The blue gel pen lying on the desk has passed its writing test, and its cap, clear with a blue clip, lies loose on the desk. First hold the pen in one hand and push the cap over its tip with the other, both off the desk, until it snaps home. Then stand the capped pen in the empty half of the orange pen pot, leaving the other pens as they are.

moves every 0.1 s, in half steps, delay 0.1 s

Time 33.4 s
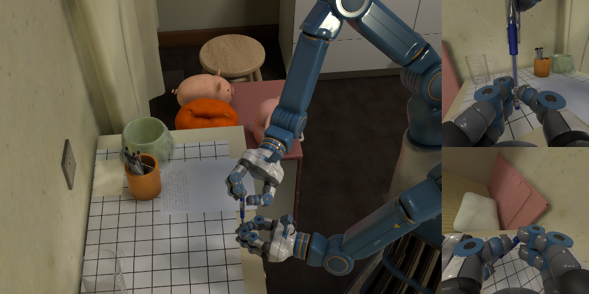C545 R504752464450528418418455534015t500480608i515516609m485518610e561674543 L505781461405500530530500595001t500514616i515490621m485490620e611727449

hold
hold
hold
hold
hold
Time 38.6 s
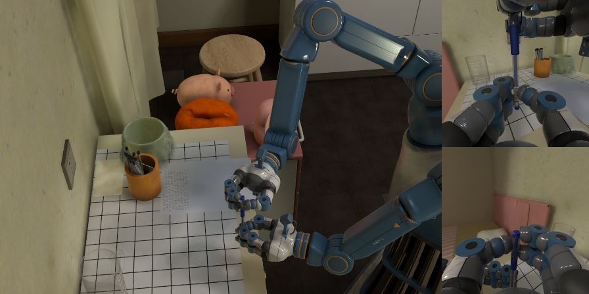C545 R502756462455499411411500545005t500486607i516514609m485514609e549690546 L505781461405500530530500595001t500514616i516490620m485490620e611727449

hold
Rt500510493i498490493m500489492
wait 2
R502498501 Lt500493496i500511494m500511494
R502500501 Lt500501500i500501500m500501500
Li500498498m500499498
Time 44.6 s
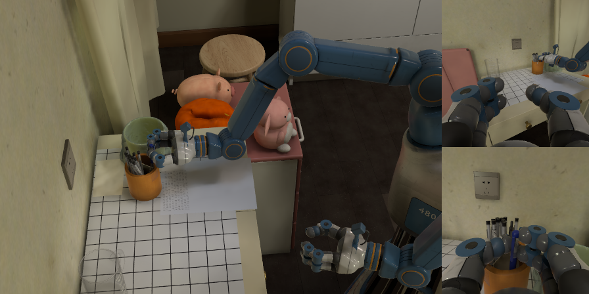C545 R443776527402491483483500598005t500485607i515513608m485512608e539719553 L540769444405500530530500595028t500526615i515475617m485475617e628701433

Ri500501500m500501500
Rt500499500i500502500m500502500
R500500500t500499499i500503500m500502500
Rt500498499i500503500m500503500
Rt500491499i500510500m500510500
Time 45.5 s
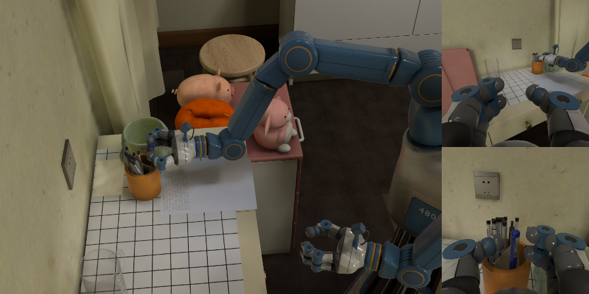C545 R443777527402491483483500598028t500473608i516524609m485524609e539719553 L540769444405500530530500595028t500526615i515475617m485475617e628701433

hold
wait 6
R509494502
R524484504
R540470509
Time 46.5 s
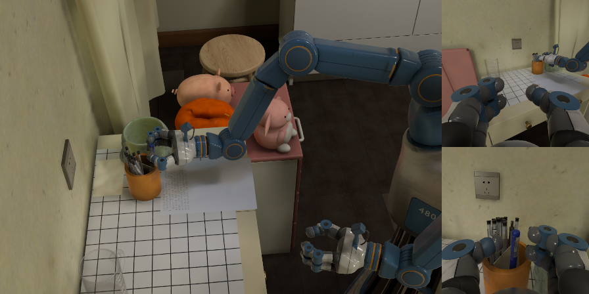C545 R444776527402491483483500598029t500473608i516525609m485525609e540717553 L540769444405500530530500595028t500526615i515475617m485475617e628701433

R557458511
R568454512
R572454513
R568456514
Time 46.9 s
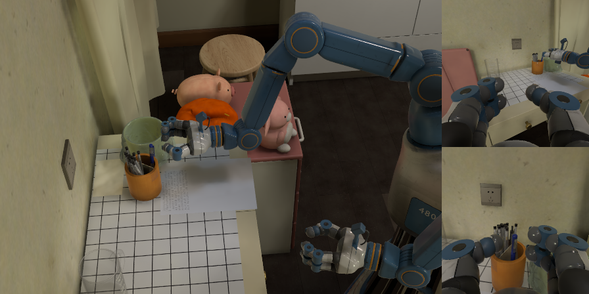C545 R457767529402491483483500598029t500473608i516525609m485525609e545702557 L540769444405500530530500595028t500526615i515475617m485475617e628701433

R563460511
R553468510
R538476508
R523486506
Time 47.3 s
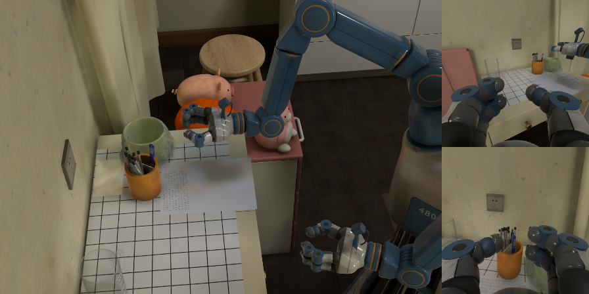C545 R470759532402491483483500598029t500473608i516525609m485525609e550693560 L541769444405500530530500595028t500526615i515475617m485475617e628701433

R511494501
hold
R500498500
hold
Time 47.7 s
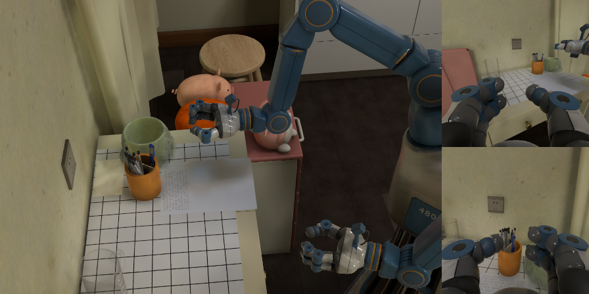C545 R473758532402491483483500598029t500473608i516525609m485525609e551692560 L540769444405500530530500595028t500526615i515475617m485475617e628701433

hold
hold
hold
hold
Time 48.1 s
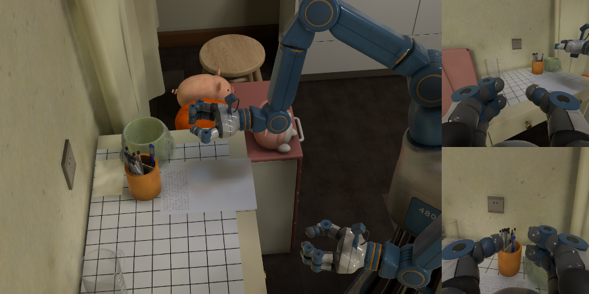C545 R472758532402491483483500598029t500473608i516525609m485525609e551692560 L541769444405500530530500595028t500526615i515475617m485475617e629701433

hold
hold
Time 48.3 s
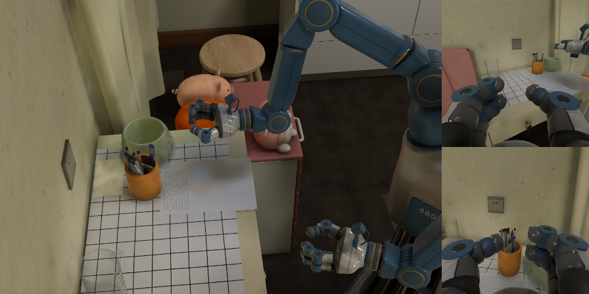C545 R472758532402491483483500598029t500473608i516525609m485525609e551692560 L541769444405500530530500595028t500526615i515475617m485475617e629701433

hold
hold
hold
hold
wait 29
done
